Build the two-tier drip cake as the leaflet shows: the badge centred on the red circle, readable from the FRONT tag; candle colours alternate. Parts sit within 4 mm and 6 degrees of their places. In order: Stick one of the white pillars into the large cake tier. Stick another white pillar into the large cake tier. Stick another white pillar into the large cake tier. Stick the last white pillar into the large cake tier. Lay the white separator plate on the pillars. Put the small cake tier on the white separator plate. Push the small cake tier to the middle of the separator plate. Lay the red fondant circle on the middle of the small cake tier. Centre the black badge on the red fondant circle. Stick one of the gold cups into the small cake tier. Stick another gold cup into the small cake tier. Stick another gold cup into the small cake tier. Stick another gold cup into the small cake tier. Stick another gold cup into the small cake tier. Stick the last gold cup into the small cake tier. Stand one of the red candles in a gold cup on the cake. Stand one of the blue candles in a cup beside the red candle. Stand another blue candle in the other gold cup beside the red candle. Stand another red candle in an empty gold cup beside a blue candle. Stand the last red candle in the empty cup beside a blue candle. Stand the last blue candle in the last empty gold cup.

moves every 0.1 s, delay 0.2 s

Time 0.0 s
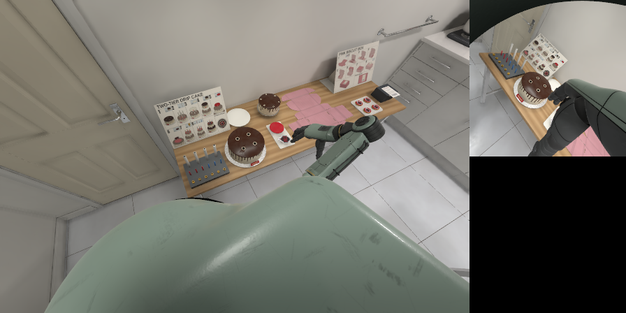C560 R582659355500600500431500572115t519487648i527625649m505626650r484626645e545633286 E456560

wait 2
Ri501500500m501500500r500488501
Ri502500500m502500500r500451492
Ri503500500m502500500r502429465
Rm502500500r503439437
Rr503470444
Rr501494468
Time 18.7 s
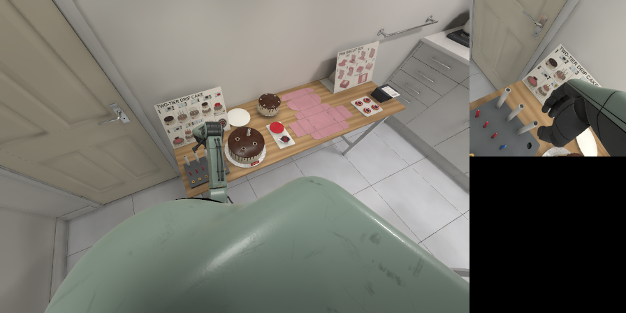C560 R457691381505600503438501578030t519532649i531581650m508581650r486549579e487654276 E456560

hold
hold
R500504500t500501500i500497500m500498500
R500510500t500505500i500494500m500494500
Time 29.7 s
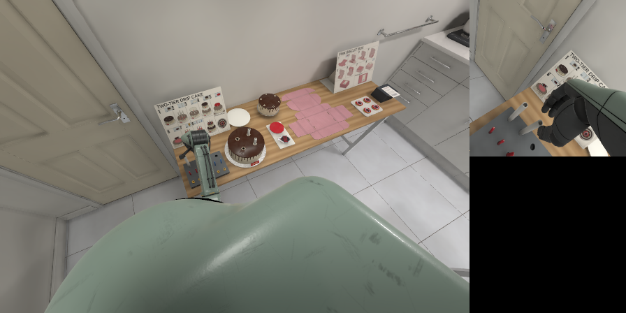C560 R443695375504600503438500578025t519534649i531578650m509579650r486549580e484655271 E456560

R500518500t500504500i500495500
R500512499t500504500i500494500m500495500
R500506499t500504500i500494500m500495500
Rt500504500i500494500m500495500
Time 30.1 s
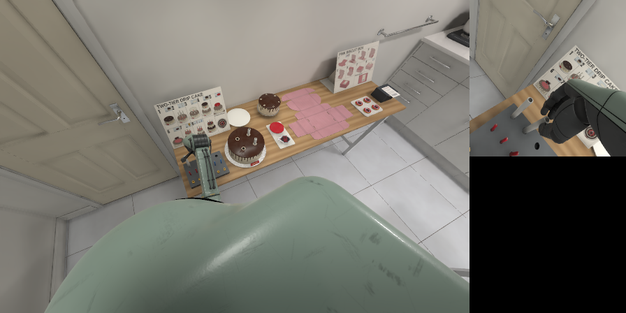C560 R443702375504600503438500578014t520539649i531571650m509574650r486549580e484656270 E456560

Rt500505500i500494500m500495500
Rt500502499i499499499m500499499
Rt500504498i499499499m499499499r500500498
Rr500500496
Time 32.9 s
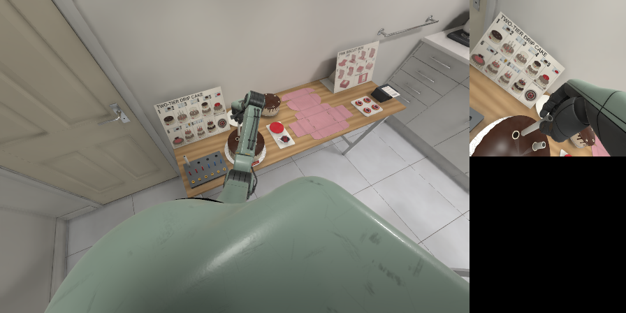C560 R506674411505600502460500591007t519542648i531567650m508570650r486550573e504639303 E456560

R497504496
R494507493
R493508492
R494508493
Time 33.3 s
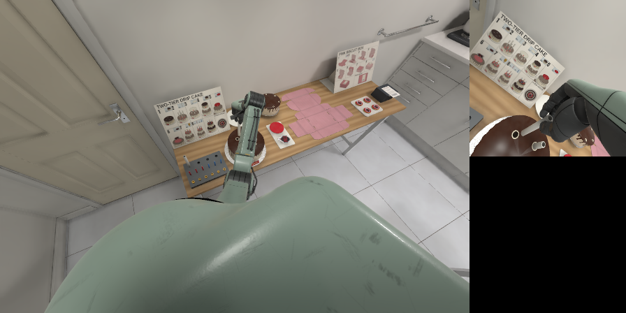C560 R506675410505600502460500591007t519542648i531567650m508570650r486550573e503640301 E456560

R497508496
R499506499
R499506500
R499506500
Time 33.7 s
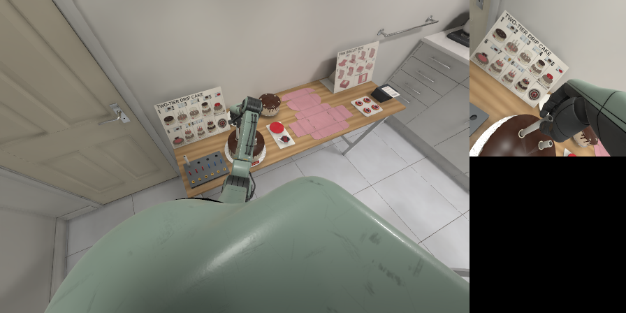C560 R504678408505600502460500592007t519542648i531567650m508570650r486550573e502642299 E456560

R500507500
R500508499
R500506499
hold
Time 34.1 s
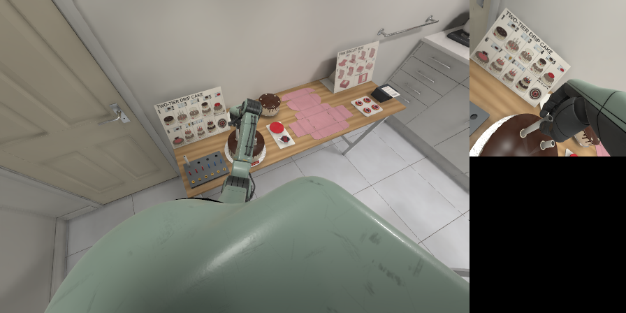C560 R504681408505600502460500591007t519542648i531567650m508570650r486550573e502642298 E456560

hold
hold
R500504500
R500510499
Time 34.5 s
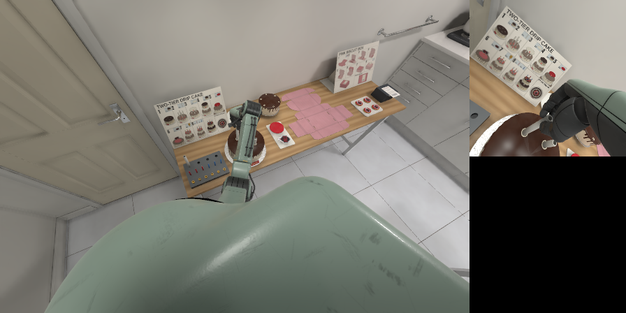C560 R504682408505600502460500591007t519542648i531567650m508570650r486550573e502642298 E456560

R501520498501500501500
R501527497503500501500
R501531496
R501531497502500501500
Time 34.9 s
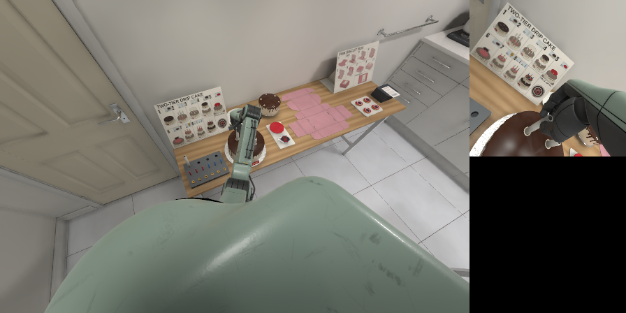C560 R504690407504600504460498591007t518542648i531566650m508570650r486550573e502644296 E456560

R501523499
R501514499502500500500t501503500i500498499m500498499
R500506499
hold
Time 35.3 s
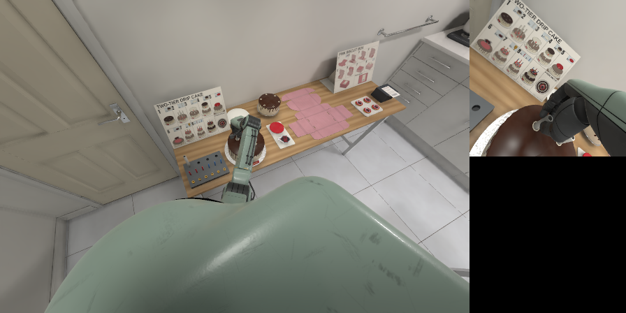C560 R504701406503600506460495591007t519542648i531566650m508570650r486550573e502646293 E456560

hold
hold
Rt500502499i499499500
Rt500501500i500499500m500499500
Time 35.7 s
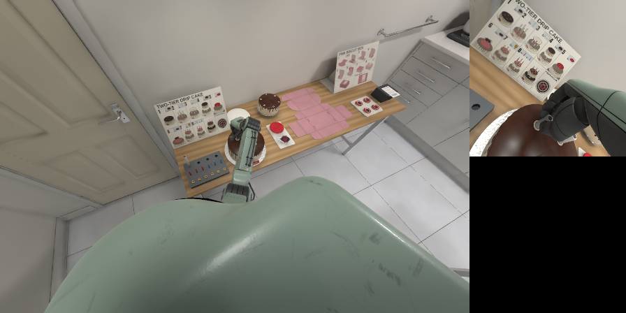C560 R504701406503600507460495591007t519542649i531566649m508570650r486550573e502646293 E456560

Rt500499500i500501500m500501500
hold
Rt500499500m500501500
Rt500499500i500502500m500501500
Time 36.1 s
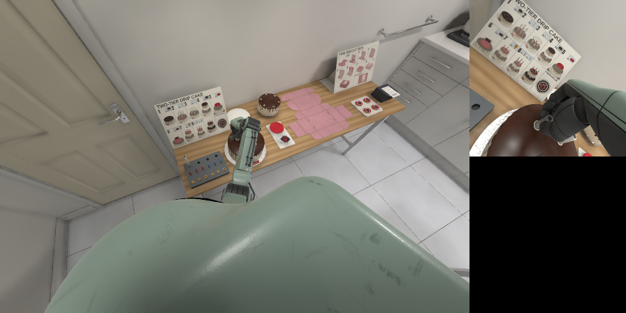C560 R504701406503600507460495591009t519541649i531566650m508571650r486550573e502646293 E456560

Rt500497500i500503500m500503500
Rt500494500i500509500m500507500r500499502
Rt501491500i500512500m500509500r500499504
Rt501493500r500499505
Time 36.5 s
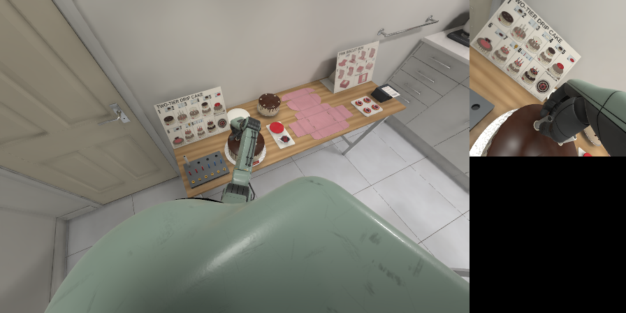C560 R504701406503600507460495591015t519538649i531570650m508574650r486549573e502646293 E456560

Rm500503500r500500504
Rt500499500i500502500r500500503
R500499500
R500497500
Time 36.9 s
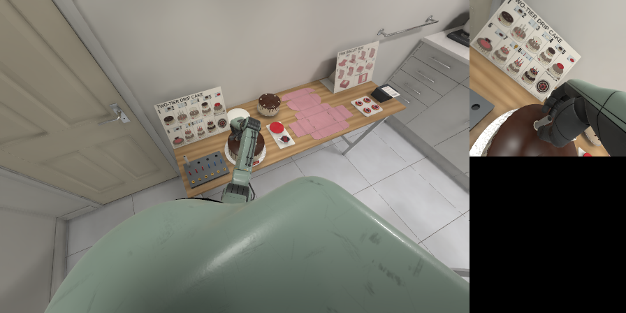C560 R504701406503600507460495591030t520531649i531580650m508581650r486549579e502646293 E456560

R500493500
R500486499
R499479499
R492469496499499500500
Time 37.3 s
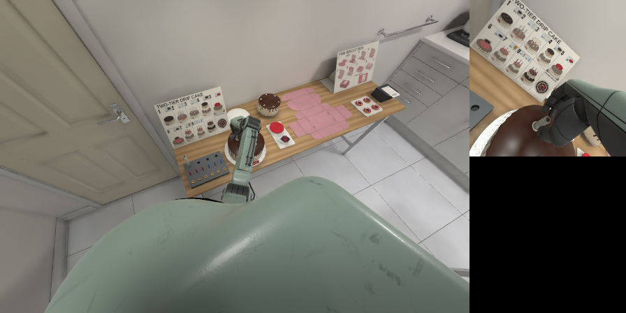C560 R504698406503600507460495591030t520531649i531580650m508581650r486549579e502646292 E456560

R481462491499497500500
R468467484499494499500
R456477478499491499500
R450486475498490500500
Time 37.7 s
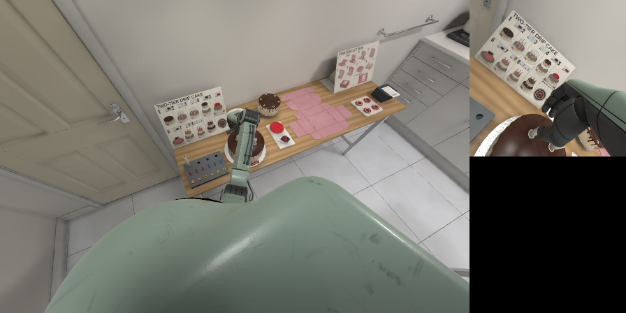C560 R496683402504600507455496589030t519531649i531580650m508581650r486549579e499647291 E456560

R448493475498490500500
R448497475498489500500
R448499474498489500500
R448501473499489500500
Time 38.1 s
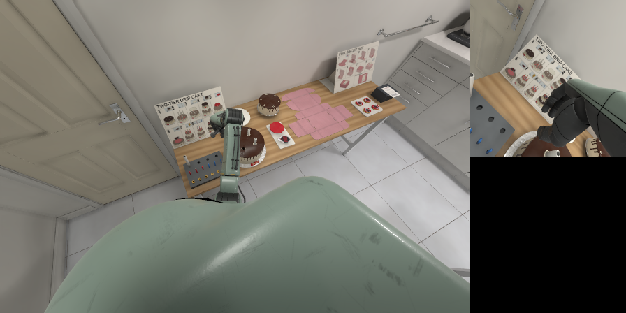C560 R474679392504600506442498581030t519531649i531580650m508581650r486549579e492650285 E456560

R448503474499490500500
R448505474498490500500
R449506474499489500500
R451510474499489501500
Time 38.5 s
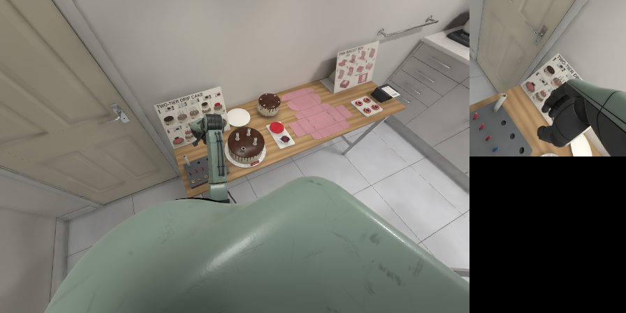C560 R451680380504600505430500571030t519531649i531580650m508581650r486549579e486652280 E456560

R454514476499490501500
R465520482499493500500
R478525488500496500500
R490523494500498501500
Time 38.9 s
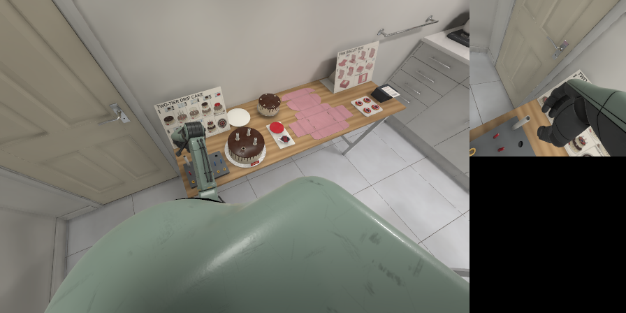C560 R432686370504600504421501561030t519531649i531580650m508581650r486549579e481654275 E456560

R498515499
R501507500
hold
R500500500
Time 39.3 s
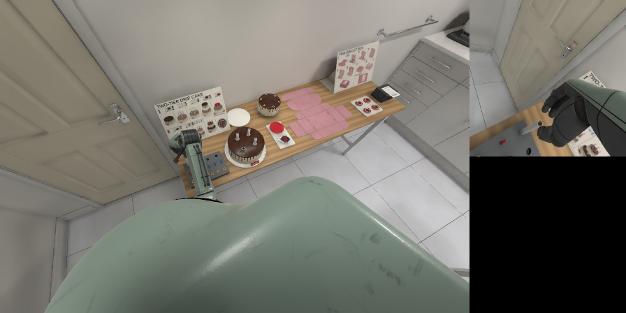C560 R429693368503600504420500559030t519531649i531580650m508581650r486549579e481655272 E456560

hold
R500501500t500503500m500498500
R500505500t500506500i500496500m500495500
R500509500
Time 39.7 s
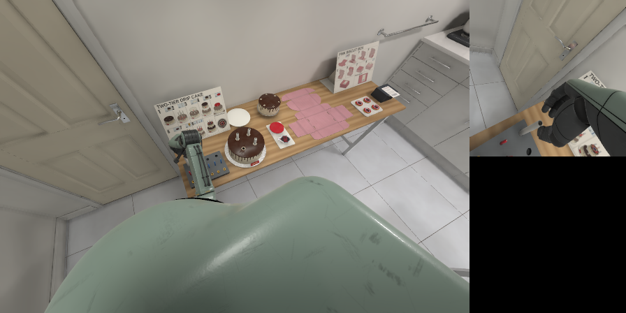C560 R429694368503600504420500559029t520532649i531580650m508581650r486549579e481655272 E456560

R500516500t500505500m500495500
R500521500t500505500i500496500m500495500
R500518500t500505500i500496500m500495500
R500512500t500505500i500496500m500495500
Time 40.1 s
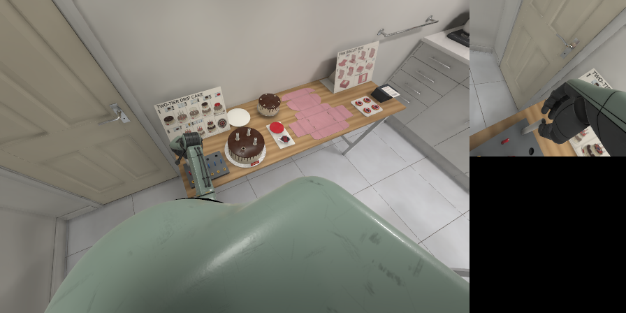C560 R429700368503600504420500559017t520538649i531576650m508574650r486549579e482655272 E456560

Rt500505500i500496500m500495500
Rt500505500i500496500m500495500
R500500500t499500500i500496501m500499500
Rt500503499i499500500m500499499
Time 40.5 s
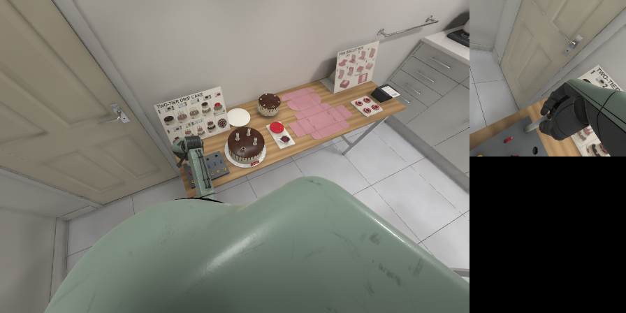C560 R429703368503600504420500559008t520543649i531571650m508569650r486549579e482655271 E456560

Rt500505498i499500499m500498498r500500498
Rr500500496
Ri500499499
R500499500i500498499r500500497
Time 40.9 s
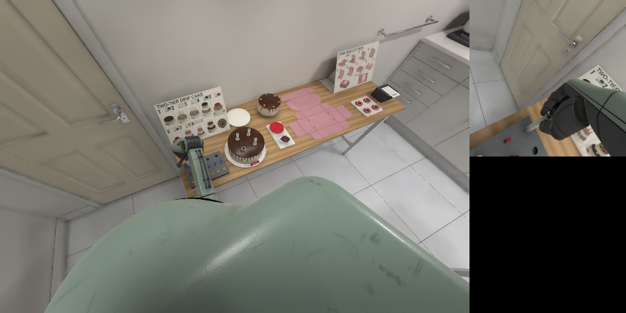C560 R429704368503600504420500559007t520544649i531572650m508569650r486549578e482655271 E456560

R500496500t500503499r500501497
R500491500
R500484500
R501477501
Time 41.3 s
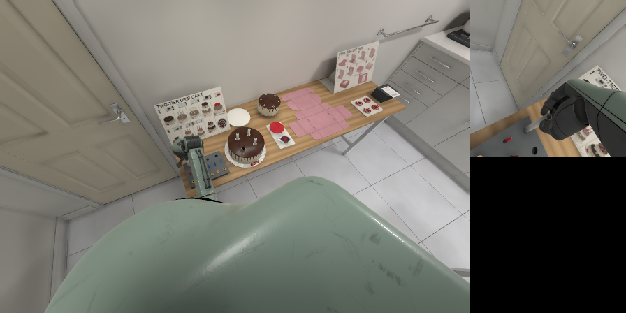C560 R429702368503600504420500559007t520544649i531572649m508569650r486549574e482655271 E456560

R508467503500501500500
R518459506500503500500
R531462510499505501500
R543470515499507501500
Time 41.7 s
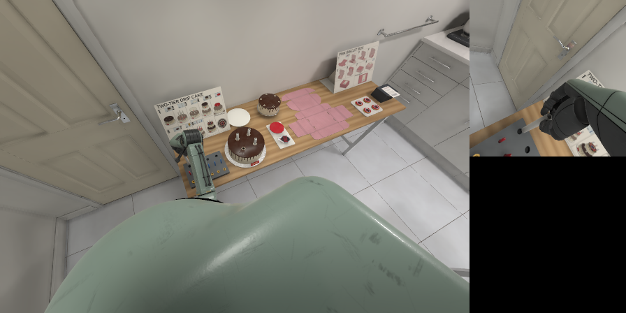C560 R433688370503600505421499561007t520544649i531572649m508569649r486550573e482654273 E456560

R550479517499508501500
R553487517499509500500
R554491517499509500500
R554492517499509500500
